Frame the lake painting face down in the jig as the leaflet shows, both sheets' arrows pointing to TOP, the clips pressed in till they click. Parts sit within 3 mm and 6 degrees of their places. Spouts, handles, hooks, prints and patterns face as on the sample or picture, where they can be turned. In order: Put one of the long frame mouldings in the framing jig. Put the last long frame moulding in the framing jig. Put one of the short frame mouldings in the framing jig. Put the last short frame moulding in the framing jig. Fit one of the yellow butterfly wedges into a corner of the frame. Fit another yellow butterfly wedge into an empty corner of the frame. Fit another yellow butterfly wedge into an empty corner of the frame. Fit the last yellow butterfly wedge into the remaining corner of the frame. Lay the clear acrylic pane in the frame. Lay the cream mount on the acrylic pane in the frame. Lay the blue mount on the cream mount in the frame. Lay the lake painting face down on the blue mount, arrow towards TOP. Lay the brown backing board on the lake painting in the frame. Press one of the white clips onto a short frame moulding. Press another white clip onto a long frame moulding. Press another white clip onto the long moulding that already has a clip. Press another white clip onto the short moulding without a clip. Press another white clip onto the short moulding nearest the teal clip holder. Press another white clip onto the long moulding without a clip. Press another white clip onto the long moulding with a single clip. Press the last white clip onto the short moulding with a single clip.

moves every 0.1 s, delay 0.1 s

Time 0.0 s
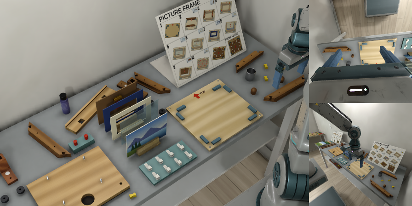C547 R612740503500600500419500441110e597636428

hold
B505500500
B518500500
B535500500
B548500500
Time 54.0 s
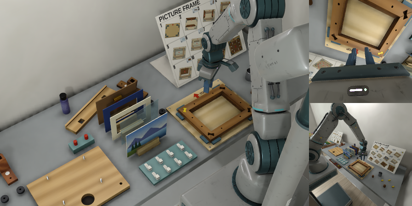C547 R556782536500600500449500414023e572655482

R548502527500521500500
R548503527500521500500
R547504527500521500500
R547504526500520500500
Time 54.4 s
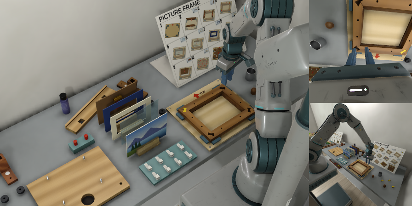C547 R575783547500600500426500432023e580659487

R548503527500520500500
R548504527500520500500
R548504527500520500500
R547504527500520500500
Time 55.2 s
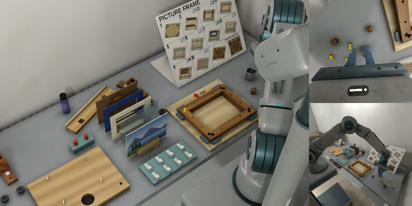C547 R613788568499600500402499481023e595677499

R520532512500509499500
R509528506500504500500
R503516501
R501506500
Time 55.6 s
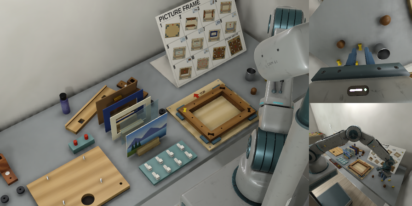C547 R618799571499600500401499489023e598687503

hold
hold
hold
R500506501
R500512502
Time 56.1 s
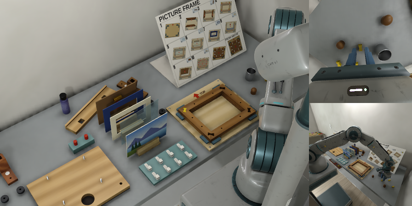C547 R618799571500600500401500489023e598687503

R500516501
R500514501
R500508500
hold
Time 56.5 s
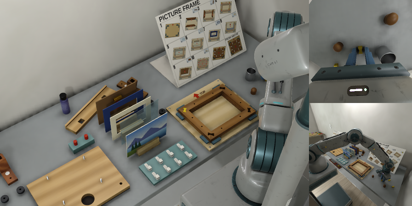C547 R618805572500600500401500489023e598691505

R500500500
hold
hold
R500500500500500500477
hold
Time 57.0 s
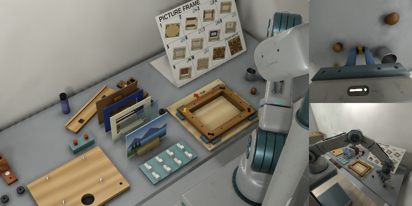C547 R618805572500600500401500489012e598691505

hold
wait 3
R500490500
R499478498
R496465492500501500500
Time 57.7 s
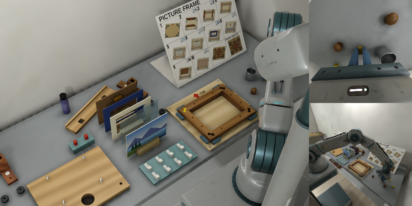C547 R618801572500600500401500489011e598688504

R491459484500502500500
R485461473500504500500
R480469463500505500500
R476480455499506500500
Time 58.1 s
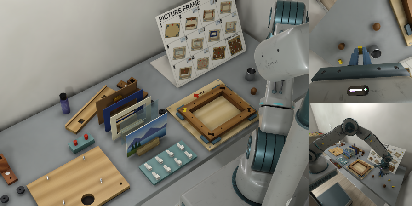C547 R613787562500600501400500494011e594672495

R475488453499507500500
R474494451499507500500
R474497451500507500500
R474503451500507500500
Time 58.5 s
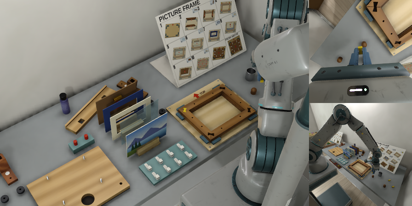C547 R603783543500600501400500503011e587658485

R475509453500507500500
R477519458499506500500
R481526464499505500500
R486526473
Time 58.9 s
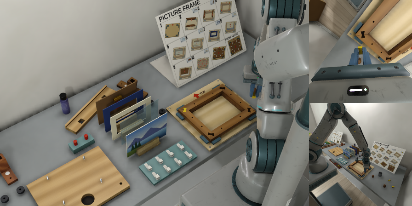C547 R594790526500600501401500512011e582655482

R490520482500502500500
R495510491
R498504497500501500500
R500500500
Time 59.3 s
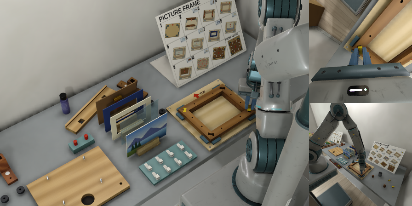C547 R591795521500600500401500514011e582656483

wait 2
R502504501
R503509502
R503510502
R501507501
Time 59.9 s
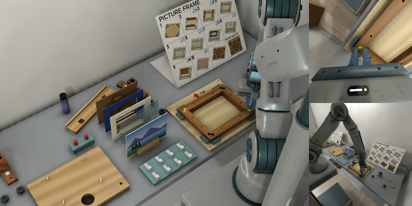C547 R592797521500600500401500514011e583658485

R500504500
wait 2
R500502500
R500500500
R500502500500499500500
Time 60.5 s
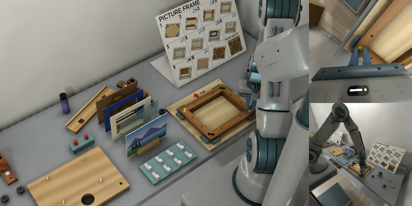C547 R592798522500600500401500514011e583658485

R500504500
hold
hold
hold
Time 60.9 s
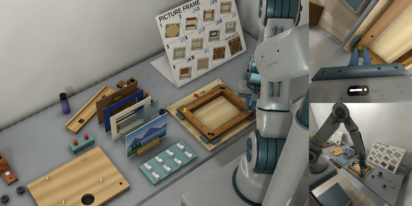C547 R592798522500600500401500513011e583659486

R500501500500500500510
R500501500500500500508
R500500500
R500495500
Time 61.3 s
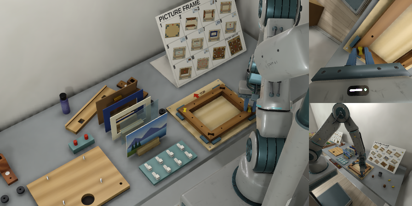C547 R592799522500600500401500513019e583659486

R500490499
hold
R500496500
hold
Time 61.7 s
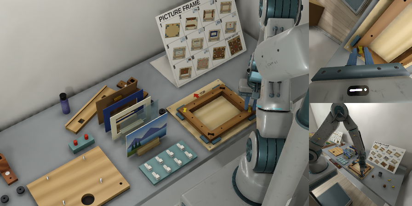C547 R592796521500600501401500513019e583657484

hold
hold
R500500500500500500481
hold
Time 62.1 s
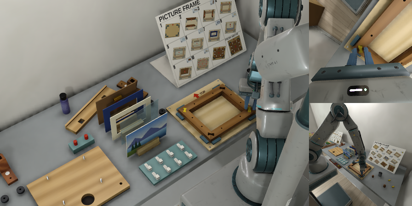C547 R592796522500600500401500513017e583657484

hold
hold
R500503500
R500508500
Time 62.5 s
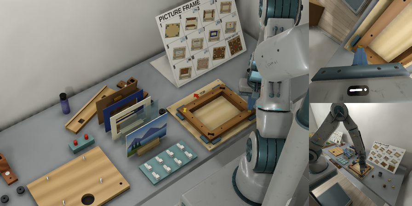C547 R592796522500600500401500513000e583657484

R500512500
R500514500
R500515500
R500514500
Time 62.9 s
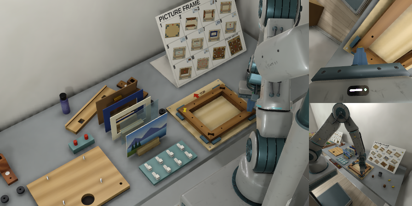C547 R592799522500600501401500513000e583659486

R500515500
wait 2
R500505500499500500523
R501494501
R506479509501499500500
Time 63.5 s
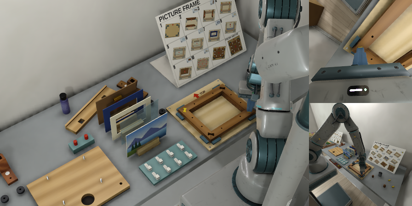C547 R592799522500600499401500513023e583659486

R513466517502498500500
R521466529503497500500
R527474538503496500500
R530483543503495501500
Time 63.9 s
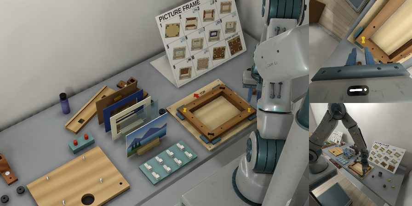C547 R598787530500600502401500510023e586655481

R531489544503494501500
R532496546503494500500
R532500546504494500500
R532503546504495500500
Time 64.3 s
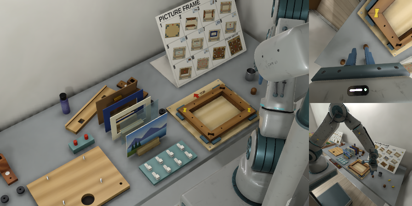C547 R610783548499600506400499502023e594661487

R533503546504495500500
R532504546504495500500
R532505546504494500500
R532508545504495500500
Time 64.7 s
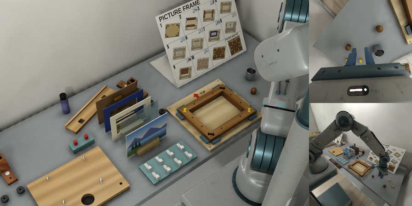C547 R623785566498599511400499495023e603673494

R531513544504495499500
R527522539504496499500
R523528533503496500500
R517527524503497500500
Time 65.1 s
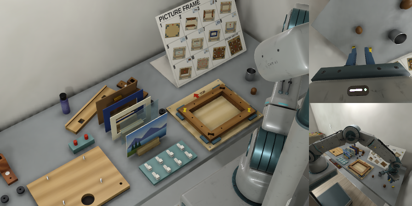C547 R635791582498599515401500488023e610692502

R512521517
R505511508
hold
hold
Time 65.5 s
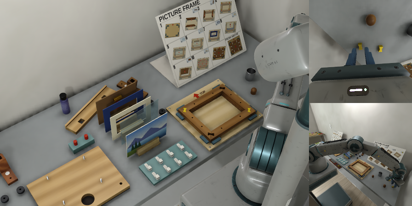C547 R639798588497599517401500486023e612701504

hold
R500500500500499500500
R500501501
R500506501500499500500
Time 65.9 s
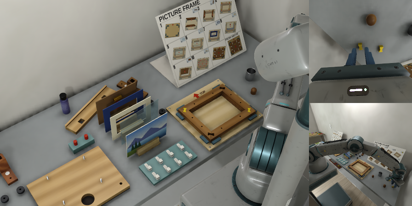C547 R639798588497598517401500485023e612701504

R499512502500498500500
R499515502
R500513502
R500508500
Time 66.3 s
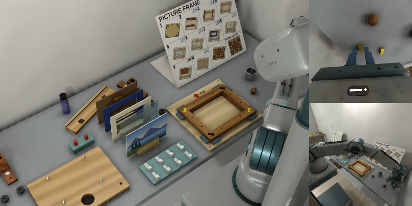C547 R639803589497599517401500484023e613705505

hold
hold
hold
hold
R500500500500500500477
